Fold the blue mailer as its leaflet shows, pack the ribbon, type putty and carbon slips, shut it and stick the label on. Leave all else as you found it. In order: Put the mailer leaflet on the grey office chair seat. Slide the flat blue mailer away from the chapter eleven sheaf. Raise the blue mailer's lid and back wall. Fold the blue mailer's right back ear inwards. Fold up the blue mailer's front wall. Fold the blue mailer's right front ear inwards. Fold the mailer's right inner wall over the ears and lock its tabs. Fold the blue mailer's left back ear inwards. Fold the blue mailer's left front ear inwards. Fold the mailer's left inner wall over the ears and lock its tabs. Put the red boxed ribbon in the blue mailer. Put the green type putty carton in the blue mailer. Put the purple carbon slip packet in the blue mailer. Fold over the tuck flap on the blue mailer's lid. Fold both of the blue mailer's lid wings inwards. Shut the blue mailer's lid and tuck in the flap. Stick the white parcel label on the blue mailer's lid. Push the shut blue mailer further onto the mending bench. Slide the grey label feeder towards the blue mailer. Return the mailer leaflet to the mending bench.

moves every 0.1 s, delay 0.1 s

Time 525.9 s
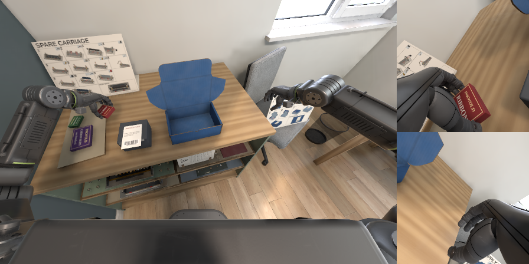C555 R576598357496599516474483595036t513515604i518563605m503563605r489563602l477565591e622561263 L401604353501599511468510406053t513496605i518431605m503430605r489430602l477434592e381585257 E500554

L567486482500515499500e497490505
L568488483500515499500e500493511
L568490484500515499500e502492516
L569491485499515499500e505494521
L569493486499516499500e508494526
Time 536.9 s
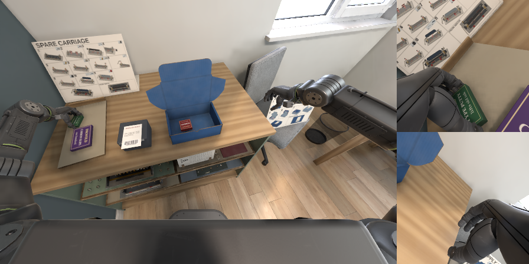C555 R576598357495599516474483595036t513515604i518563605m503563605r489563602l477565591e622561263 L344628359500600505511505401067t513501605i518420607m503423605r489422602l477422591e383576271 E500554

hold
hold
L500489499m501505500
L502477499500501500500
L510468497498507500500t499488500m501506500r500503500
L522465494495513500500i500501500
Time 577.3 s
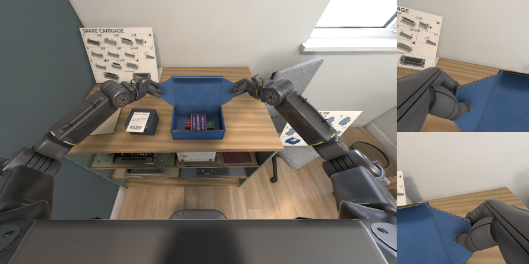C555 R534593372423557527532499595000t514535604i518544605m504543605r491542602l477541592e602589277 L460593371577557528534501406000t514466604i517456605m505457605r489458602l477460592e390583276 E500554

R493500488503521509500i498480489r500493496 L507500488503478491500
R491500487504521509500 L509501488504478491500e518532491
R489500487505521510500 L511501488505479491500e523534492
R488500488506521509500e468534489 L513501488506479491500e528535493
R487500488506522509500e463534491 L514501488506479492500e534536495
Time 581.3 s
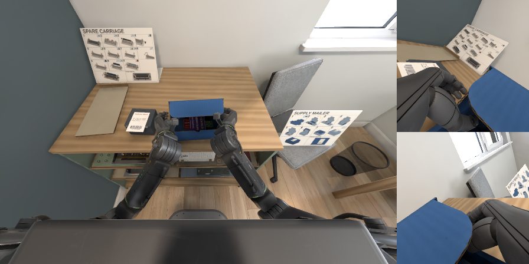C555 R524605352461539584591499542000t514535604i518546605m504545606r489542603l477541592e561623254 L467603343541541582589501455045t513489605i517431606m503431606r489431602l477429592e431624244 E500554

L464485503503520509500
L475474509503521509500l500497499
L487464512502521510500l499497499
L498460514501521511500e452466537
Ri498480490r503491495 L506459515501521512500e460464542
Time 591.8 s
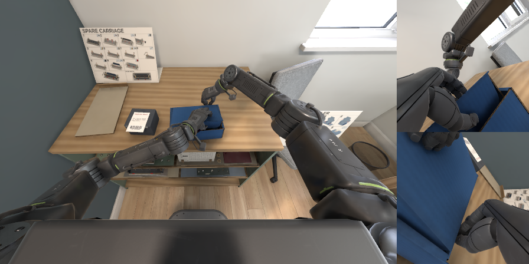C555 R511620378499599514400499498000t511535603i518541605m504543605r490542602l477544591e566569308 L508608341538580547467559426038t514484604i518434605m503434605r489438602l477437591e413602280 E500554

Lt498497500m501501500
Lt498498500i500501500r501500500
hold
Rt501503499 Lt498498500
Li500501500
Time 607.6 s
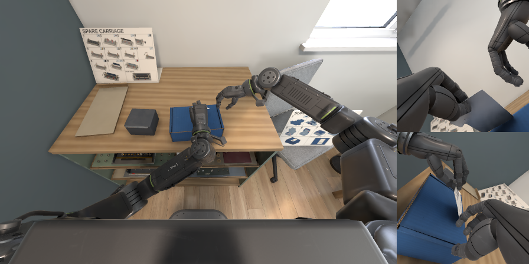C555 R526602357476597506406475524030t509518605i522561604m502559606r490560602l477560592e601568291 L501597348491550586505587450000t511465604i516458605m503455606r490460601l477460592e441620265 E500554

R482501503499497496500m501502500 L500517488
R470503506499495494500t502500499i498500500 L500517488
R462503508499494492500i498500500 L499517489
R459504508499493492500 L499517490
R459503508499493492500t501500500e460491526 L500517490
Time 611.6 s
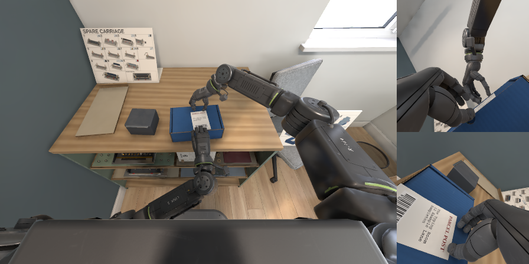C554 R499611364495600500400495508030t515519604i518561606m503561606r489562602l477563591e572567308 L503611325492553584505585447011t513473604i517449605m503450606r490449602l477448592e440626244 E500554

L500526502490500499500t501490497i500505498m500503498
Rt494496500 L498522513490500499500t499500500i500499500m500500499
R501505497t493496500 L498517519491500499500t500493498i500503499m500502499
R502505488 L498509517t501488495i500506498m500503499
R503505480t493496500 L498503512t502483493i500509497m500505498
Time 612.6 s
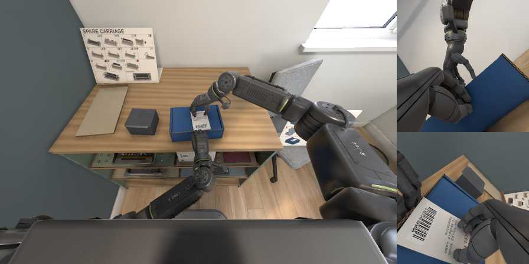C555 R501612352495600502400495508033t504516604i518561606m503561606r489562602l477563591e582567304 L502620330493564576507577436004t512470604i517452605m504455603r490450602l477448592e442626245 E500554

R503505470t511498501 Li500498500m500488504
R503505470t512499501 Lm500488504
R503505473t512500500 Lm500487504
R502505482t511500500
R501505490t512500500 Lm499488504
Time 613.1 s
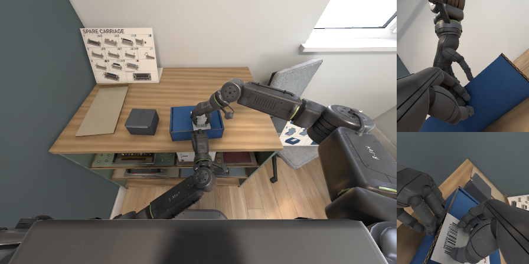C555 R502612341495600501400495508032t511516604i518561606m503561606r489562602l477563591e588567301 L502621330493564576507577436008t512471605i517450605m504451605r490449602l477448592e442626245 E500554

hold
Lm499489503
Lm500489503
Rt503500501i500501500
Rt501500501 Lm500492502
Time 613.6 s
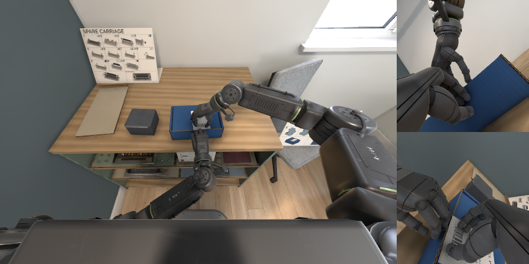C555 R502612341495600501400495508031t518517604i518560605m503561606r489562602l477563591e589567301 L502621330493564576507577436010t512471605i517450605m503448606r490449602l477448592e442626245 E500554

Rt500500501 Lm500493502
Rt499499501
Rt498499500 L498498498m500495501
Rt498499500 L494495494
Rt497499500 L487491490499503501500t500495500i500504500m500506499r500505500l500506500
L477487490496509504500e465497497
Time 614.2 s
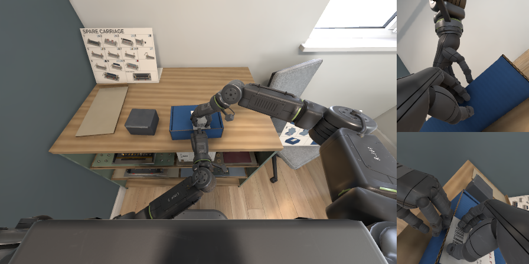C555 R501612340495600500400495508031t517518605i518561605m503561606r489562602l477563591e589567301 L501619329493564576506577436010t512471605i517450605m503445607r490450602l477449592e440626244 E500554

Rt496499500 L470484493493515506500t500495500i500504500m500509498r500505500l500506500e450493503
Rt495499500 L468482498492519507500t500495500i500505500m500507499r500505500l500504500
Rt495499500 L471481503492520508500m500506499
Rt494499500 L475480508492520508500t500497499i500502500m500501500
Rt494500500 L479481513492519508500t502483493i499509496m500504498
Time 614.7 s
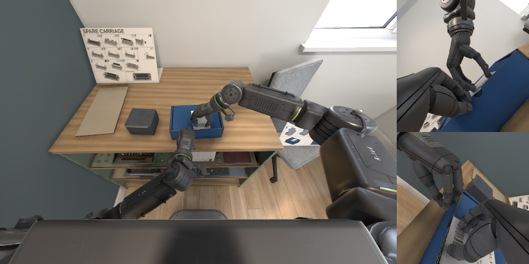C555 R502612340495600500400495508031t515517605i518561605m503561605r489562602l477563591e589567301 L489612328505572569480568430000t512465605i518455606m503456605r490458602l477456592e418620249 E500554

Rm501500500 L483481518491519508500t504470484i499516492m501508496
Rt495500500 L487482523491519508500t506466479i498520490m501510495
L491482527491520508500t505476487i499516493m501507497
L494483531491520508500t503487493i500510496m500504498
L498484535491520508500t501496497i499504498m499502499
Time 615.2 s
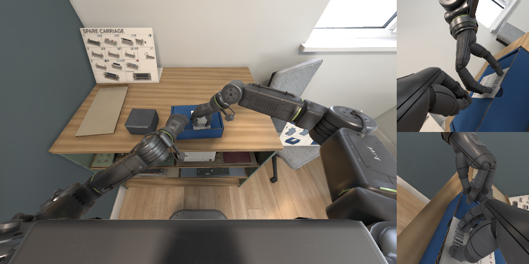C555 R502612340495600500400495508031t512517604i518561605m504561606r489562602l477563591e589567301 L484605338513582556452555432000t512458603i519457605m504457605r490458602l477456592e402605266 E500554

Rm499500500 L501485538491519509500t500502500i499500500m499500500
L504486541491519509500
L506488544491519509500
Rt499500500 L509490546491519509500
L512492547491518509500
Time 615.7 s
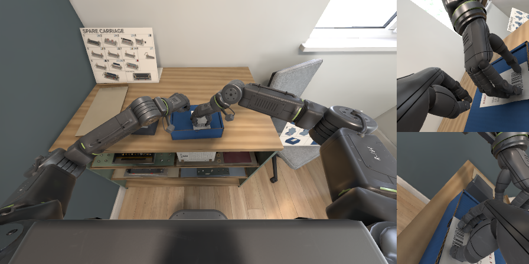C555 R502612340495600501400495508031t510517604i518561605m503561605r489562602l477563591e589567300 L486600355515590540427538443000t512461603i519455606m503456605r490458602l477456592e401587286 E500554

Rt500501500 L514495547492518509500m500501500
Rt501500500 L516498545492518509500
L516502543492519510500
L516507539492519511500
L515512533492518511500
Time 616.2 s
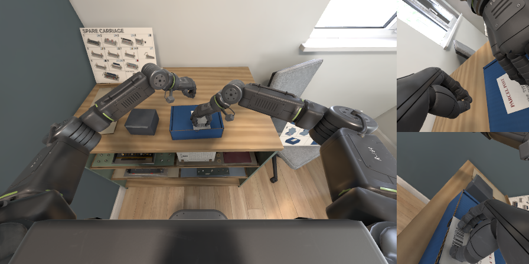C555 R502612340495600501400495508031t511517604i518561605m503561605r489562602l477563591e589567300 L491599374510596525410520462000t512461603i519455606m503457606r490458602l477456592e416575302 E500554

Rt502501501m501500500 L514518524493518512500
L510526513493518512500m501501499
L507530505494515511500
Rt502500500 L503530499496509507500
Rm499500500 L501528498
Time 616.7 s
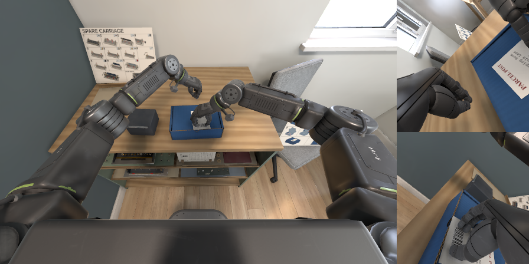C555 R502612340495600501400495508030t512518605i518561605m504561605r489562602l477563591e589567300 L495609380500599514401502484000t512462603i519455606m504457605r490458602l477456592e435570309 E500554

L499528497500501501500
L499525496i500503499
Rt503500501 L500519493
R500504500 L500512492
R500504504 L500506494
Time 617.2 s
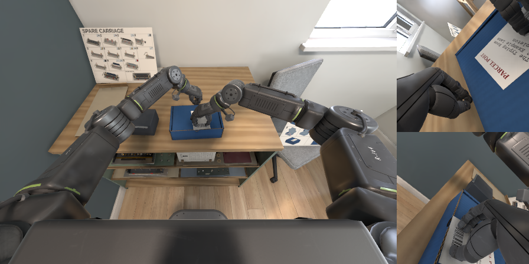C555 R502612340495600501400495508030t512518605i518561605m503561605r489562602l477563591e589567300 L495619379499599514401501484000t512462603i519456606m504457605r490458602l477456592e435575307 E500554

R499504508t503499500
R499504511
R499504512t499500500
R499504513t496500500
R500504511t494500500
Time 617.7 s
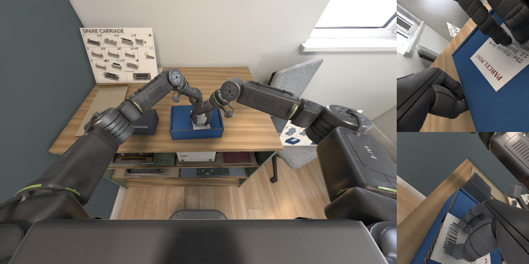C555 R501612345495600500400495508031t519517605i518561605m503561605r489562602l477563591e586567302 L495620378499599514401501484000t512462603i519456606m504457605r490458602l477456592e435576307 E500554

R500504507t492500500 L500500499
Rt491500500 Li499502499
Rt492499500
Rt492499500
hold
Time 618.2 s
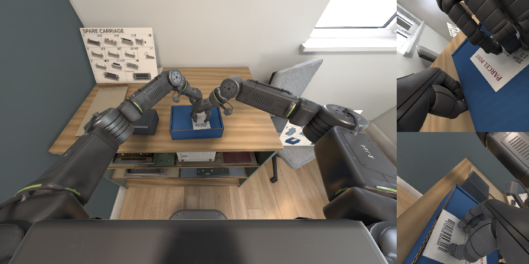C555 R501612346495600500400495508030t514519604i518561605m503561605r489562602l477563591e585568302 L495620378499599514401501485000t512462603i519456606m504457605r490458602l477456592e435576307 E500554

L499499500
R500497500t494498500 L499491503
R502491500t497501500i500497500m500497500r500498500l500497500 L499481507
R514489503500501501500t501504500i500495500m500495500r500495500l500494500e510493497 L498470506503496496500t500503500i500499500m500498500r500496500l499497500e490488501
R529490505500502501500t504505500i500495500m500495500r500495500 L496463501507490492500t500512501i501491501m500491500r500493500l499491500
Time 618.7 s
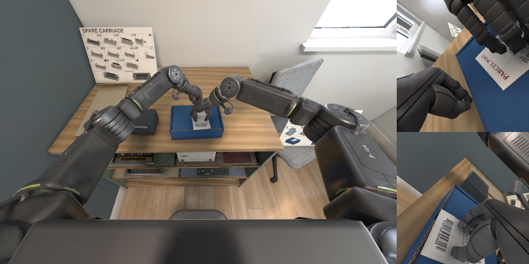C555 R502610346495600500400495508027t509519604i518559605m503558605r489560602l477560591e587566301 L495615379500599514401502483000t512462603i519455606m504456605r490457602l477456592e435573307 E500554

R541494506t503505500i500495500m500494500r500495500l500495500 L494463492510485489500t500518501i500487501m500489500r500484500l499485500
R543496507500502500500t502504500i500495500m500494500r500495500l500495500 L495466485511483488500t500516500i499487500m500487500r500487500l500487500
R532498505t501504500i500494500m500494500r500495500l500495500 L496473479510483487500t500510500
Rt500504500i500494500m500494500r500495500l500495500 L498479474510483487500t500504500i499497499r500496500l501496499
R505500500t500504500i500494500m500494500r500495500l500495500 L499485468510484487500t501501500
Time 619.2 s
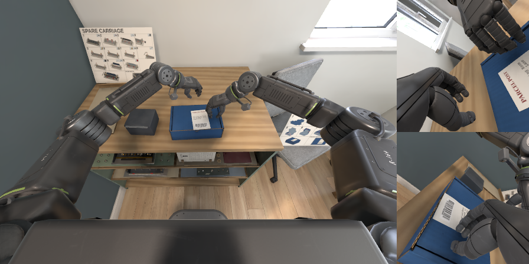C555 R517608349494600500401494511011t513526604i518550606m503549606r489552602l476552591e595565296 L493601375511595531410522462027t512481604i518441606m504441605r490442602l477440592e416576301 E500554

Rt500504500i500494500m500494500r500495500l500496500 L500489464511484488500r500499500l500499500
R500504499t500504500i500494500m500494500r500495500l501495500 L501494461511484488500t501499501
R500509499t500504500i500495499r500495500l501495500 L502498459510483488500
R500512499t500504500i500496499r500495500 L503502457510483488500
R500510499t500505500 L504504456510483488500
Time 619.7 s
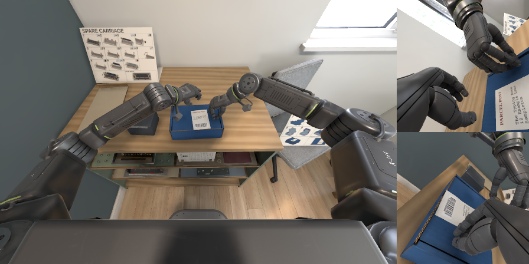C555 R517611349495600500401495511000t513532604i518542605m503542606r489544602l477545591e595567296 L494598359517586549428544447026t513480605i518441605m504441605r490441602l477439592e407588289 E500554

R500506499t500505500l500499500 L504507456511482488500
Rt500503499m500499499 L504509457511482489500
Rt502518492i499490496m501496497 L503512459510482489500
Rt505531482i498482491m501492495 L503514462510481489500
Rt506537475i497478488m501490494 L503515464510481489500e528542445
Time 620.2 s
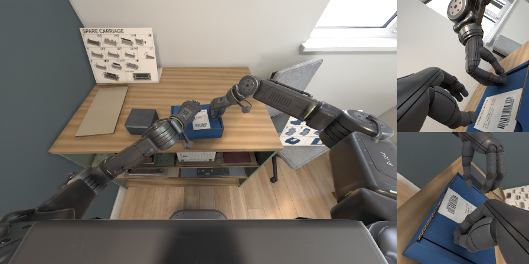C555 R517612350495600500401495511000t512538603i518541605m503540604r489542602l477544591e594567296 L496602342516574566452564440026t513480605i518441605m504441605r490441602l477439592e413610270 E500554

Rt507533477 L503515466510481489500e530537444
L503516471510481490500e531530446
L504517475510481490500
L503516481510481490500
L503514486511482491500
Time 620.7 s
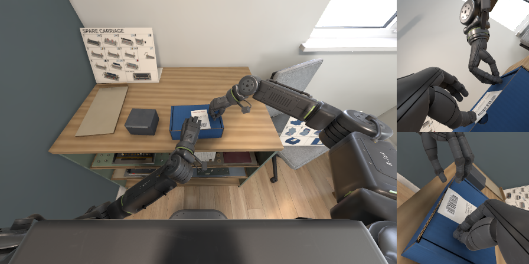C555 R517612350494600500401494511000t512542602i518540605m504540604r489542602l477544591e594567297 L497608330507561579481579441026t513480605i518441605m504441605r490441602l477439592e426623247 E500554

L502512493511482491500
Rt506528481i497481490m500491495 L501510500510482491500
Rt504521487i499486493m500494497 L500506502507487493500
Rt502513492i499491496m499496499
Rt501505496i501496498m498499500
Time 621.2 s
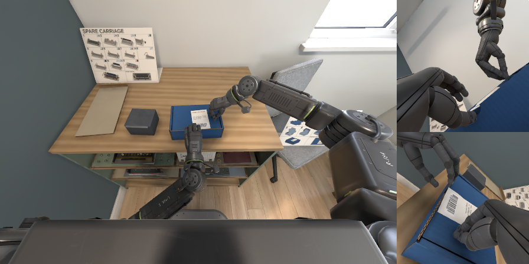C555 R517612350494600500401494511000t511541602i518540605m503540604r489542602l477544591e594567297 L497611330495550586503586450026t513480605i518441605m504441605r490441602l477439592e437626239 E500554

Rt500496500i501502501m499502502
Ri499503501
hold
Rt499498500 L499500502
L499500506
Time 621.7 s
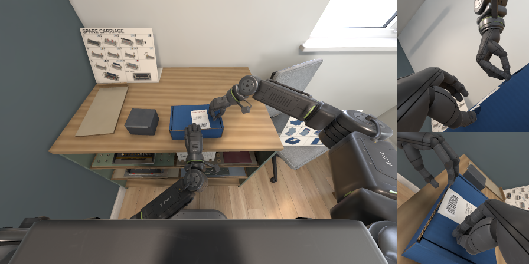C555 R517612350494600500401494511000t511538601i519541605m503539604r489542602l477544591e594567297 L497611330495550586503586450026t513480605i518441605m504441605r490441602l477439592e437626240 E500554

L499501510
L499501512
L499501511
Ri501502501 L499500508
L499500505
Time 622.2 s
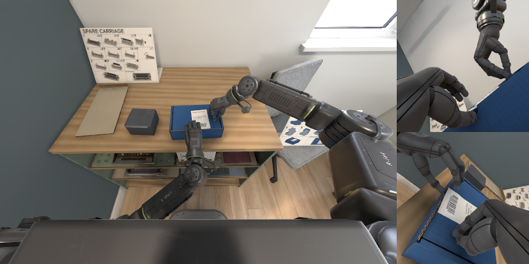C555 R517612350494600500401494511000t511538601i520541605m503539604r489542602l477544591e594567297 L496612335495550586503586450026t513480605i518441605m504441605r490441602l477439592e438626243 E500554

L499500504
Rt499498500 L499499503
L499498502
L499497501t500500499
L499496501
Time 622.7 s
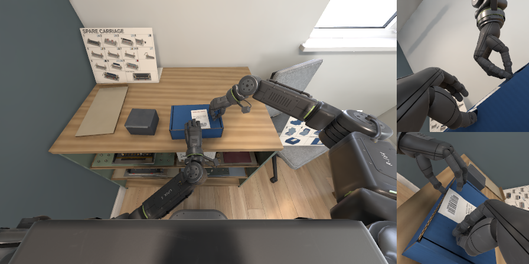C555 R517612350494600500401494511000t512537601i520542605m503540604r489542602l477544591e594567297 L496611336495550586503586450028t513482605i518441605m504441605r490441602l477439592e438625243 E500554

Ri499500500 L500496501
Ri499500500 L500495501t500497499
L500495501
Ri500499500 Lt500497500
hold
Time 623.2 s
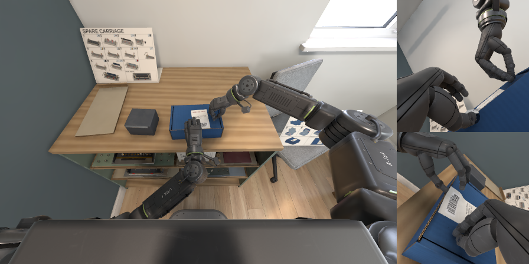C555 R517612350494600500401494511000t512537601i519542605m503539604r489542602l477544591e594567297 L496609336495550586503586450027t513480604i518441605m504441605r490441602l477439592e439625244 E500554

Rt498499501 L499499499
Le498500503
hold
Lt500501500
hold
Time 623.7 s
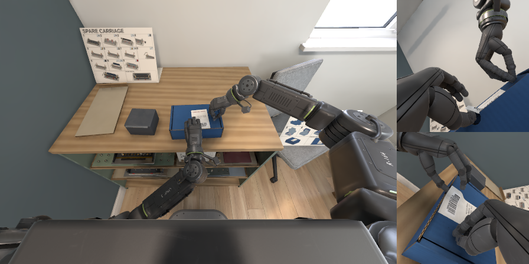C555 R517612350494600500401494511000t511537601i520541605m503539604r489542602l477544591e594567297 L496609336495550586503586450026t512480604i518441605m504441605r490441602l477439592e438625244 E500554

R499503499t499499500 L499499501
R499504499 L499498503501501500500
R499505499 L500497505
L500498505
L501499505
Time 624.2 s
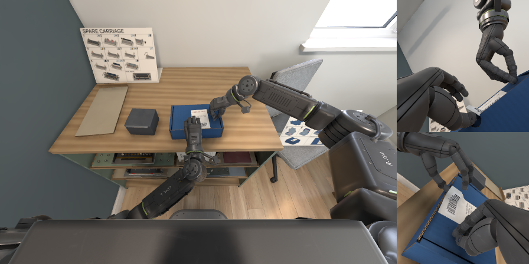C555 R517612350494600501401494511000t511537601i520541605m503539604r489542602l477544591e594568297 L496609338495550587503587451027t512481604i518441605m504441605r490441602l477439592e438625246 E500554

L501499505
hold
L500499502
Rt499499500
hold
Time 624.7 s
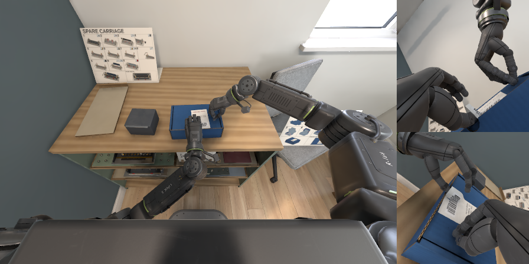C555 R517612350494600501401494511000t511536601i520541605m503539604r489542602l477544591e594568297 L497608339495550587502587451027t512481604i518441605m504441605r490441602l477439592e439625247 E500554

Rm499504502
hold
Rt499499500 Lt500499500i500501500r500503500l500503500
L500501500t501495500i500503500m500501500
L500502500t500499500i500502500r500502500l500501500
L500503499t500496500i500504500m500505500r500503500l500503500
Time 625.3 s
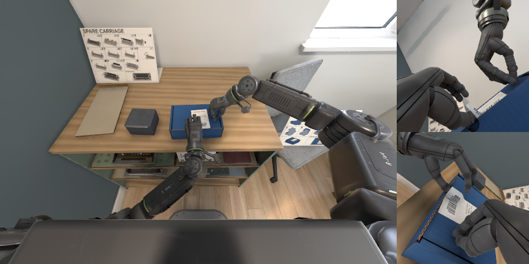C555 R517612350494600500401494511000t511536601i519540605m503539604r489542602l477544591e594568297 L497609339495550587503587451023t513478604i518443605m504442605r490443602l477441592e439625247 E500554

L499503499t500496500i500505500r500505500l500505500
L499503499i500505500m500505500r500505500l500505500
L499503498t500497500i500505500m500505500r500506500l500506500
L500503498t500497500i500505500m500505500
L500503498t500497500i500506500m500505500r500506500l500506500
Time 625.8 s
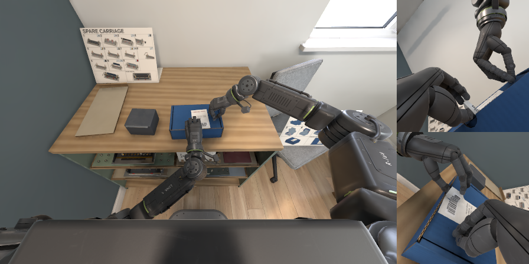C555 R517612350494600500401494511000t511536601i519540605m503539604r489542602l477544591e594568297 L497610339495549587503587451011t512473604i518450606m504449605r490450602l477449592e438625246 E500554

L500503498t500496500i500506500m500505500r500506500l500506500
L500503498t501496500i500507499m500505500r500506500l500506500
Lt501496500m500505500
Lt501496500m500504500
Lt502496500m500503500
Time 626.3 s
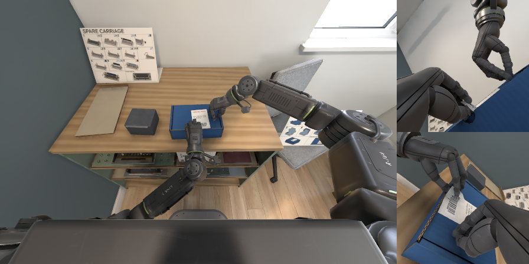C555 R517612350494600500401494511000t511536601i519540605m503539604r489542602l477544591e594568297 L497611338496549587503587451000t511469604i518456606m504457605r490458602l477456592e438625246 E500554

Lt502495500
hold
Lt502491497i499505498m500502499
Lt503484494i499510497m500504498
L499499500t504480492i499512496m500505498
L500497500
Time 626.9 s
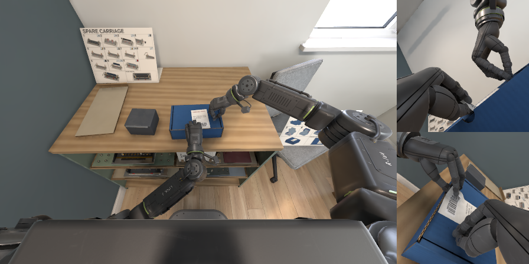C555 R517612350494600500401494511000t511536601i519540605m503539604r489542602l477544591e594568297 L497611338496549587502587451000t511466604i518458606m503459605r490458602l477456592e438625246 E500554

L500496501t504484494i498509496m501503498
L500494501t503488496i498505498m501502498
L500493501t503489496
L501493501t504483493i498509496m500505498
L501493500
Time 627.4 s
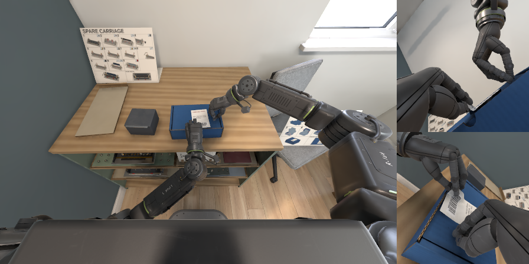C555 R517612350494600500401494511000t511536601i519540605m503539604r489542602l477544591e594568297 L497610339495550587502587450000t510464604i518460605m504458605r490458602l477456592e439625246 E500554

L501494500
hold
Rt500499500 Lt505484493i500507497
hold
hold
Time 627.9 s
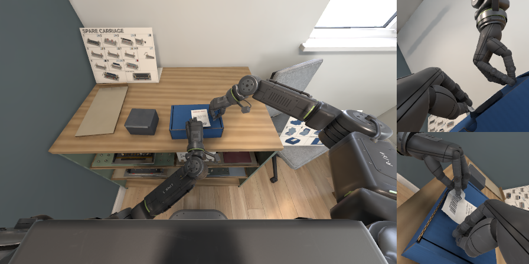C555 R517612350494600500401494511000t511536601i519540605m503539604r489542602l477544591e594567297 L498608339495550587502587450000t510464604i518461604m503459606r490458602l477456592e439625247 E500554

R501505499501501505500 L499495502496500499500t503492497i499502499m500502498
R502506499502501511500 L499493506492500499500e506499508
R502506498502501515500 L499491509489500499500t504490497e505497517
R502507498502500517500 L500491511488500500500t505482493i499506497m501505498e502495524
R502508498502500517500 L500491511488500500500e504495524
